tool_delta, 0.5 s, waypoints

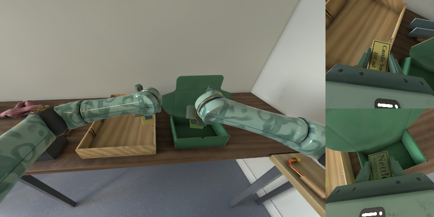R 153 326 376, 9 73 68, 99 1 -13, 54. L -85 343 425, -19 74 64, 96 1 27, 48. Base. Head 8 37. Camera 504, 0 60 80, 100 0 0

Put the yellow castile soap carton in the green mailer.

R525582542501500499498 L500500500500500500497 B500500500
